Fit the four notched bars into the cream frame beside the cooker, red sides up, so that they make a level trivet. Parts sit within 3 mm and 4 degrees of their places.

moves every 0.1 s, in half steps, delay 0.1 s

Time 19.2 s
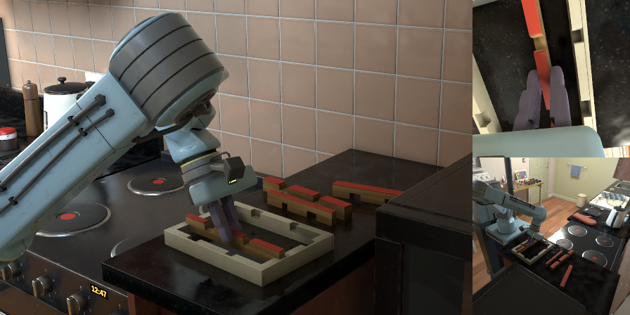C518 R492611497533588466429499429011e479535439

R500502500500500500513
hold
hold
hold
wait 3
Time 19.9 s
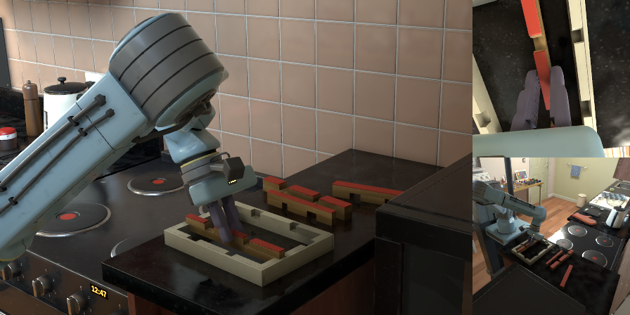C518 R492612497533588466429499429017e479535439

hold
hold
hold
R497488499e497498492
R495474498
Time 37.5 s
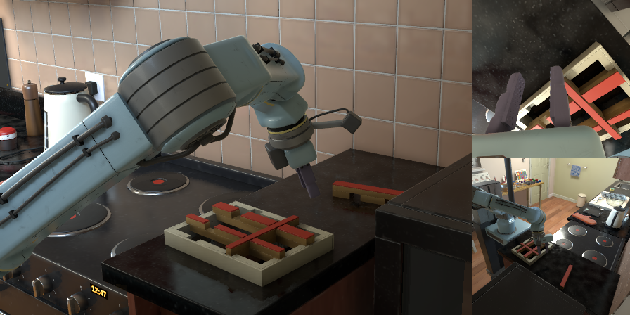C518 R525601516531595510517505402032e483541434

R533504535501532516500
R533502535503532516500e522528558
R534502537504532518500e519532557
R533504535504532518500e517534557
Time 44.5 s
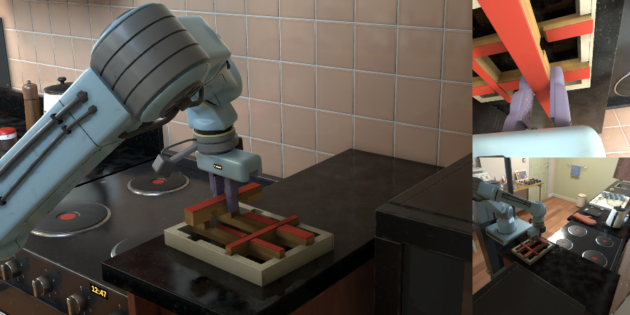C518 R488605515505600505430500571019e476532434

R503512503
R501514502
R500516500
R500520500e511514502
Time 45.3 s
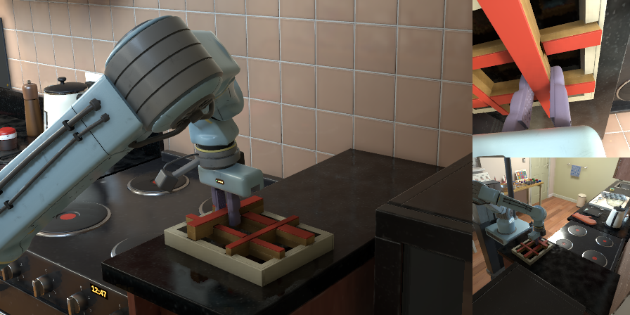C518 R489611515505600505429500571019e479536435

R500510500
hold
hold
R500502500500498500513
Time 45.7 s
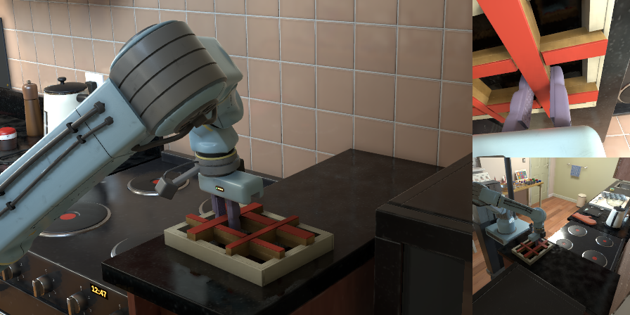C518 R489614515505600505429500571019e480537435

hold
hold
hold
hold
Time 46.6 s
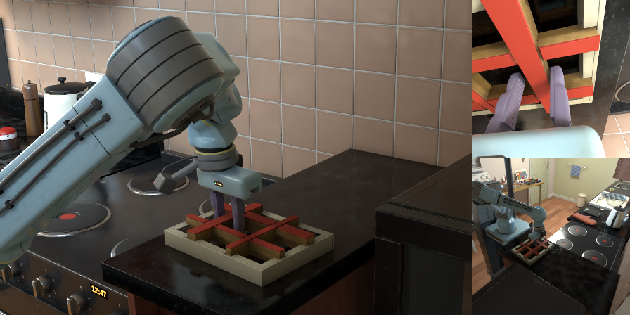C518 R488611516505600505429500570032e479535436

R500424500e472470493
R500416500e466466495
R499422498e467468496
R499434498e472474497
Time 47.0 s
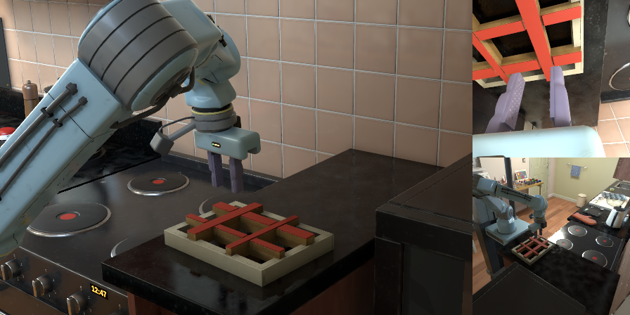C518 R488594516505600505429500570032e473529434

R500454500e481482500
R500472500e490490501
R500488500
R500496500
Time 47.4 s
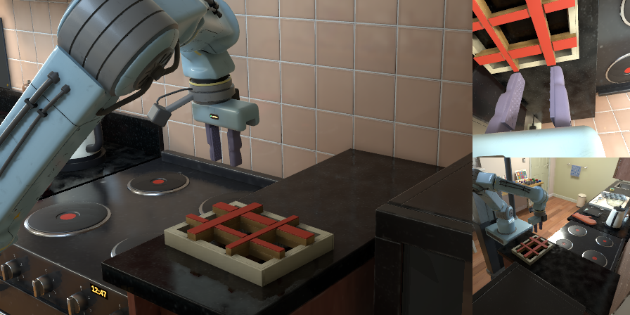C518 R488585516505600505429500570032e469525434

hold
hold
hold
hold
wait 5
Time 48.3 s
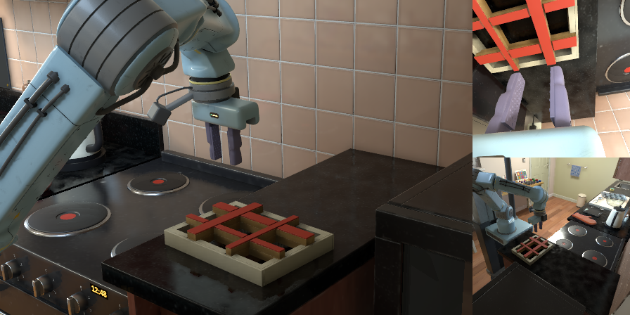C518 R488585516505600505429500570032e468524434

hold
hold
hold
hold
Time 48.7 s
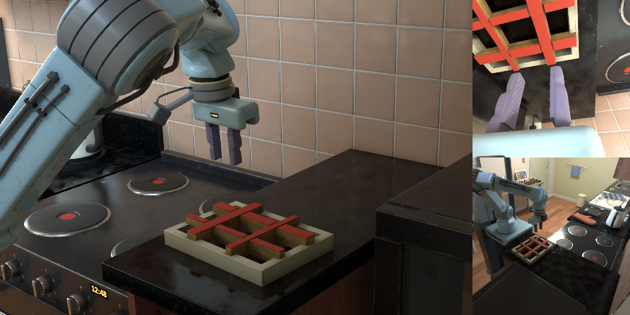C518 R488585516505600505429500570032e468524434

hold
hold
hold
hold
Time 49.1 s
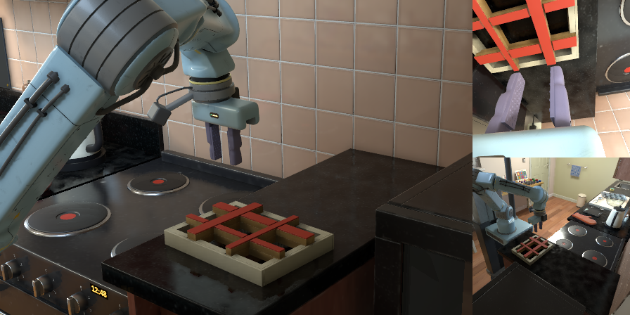C518 R488585516505600505429500570032e468524434

done
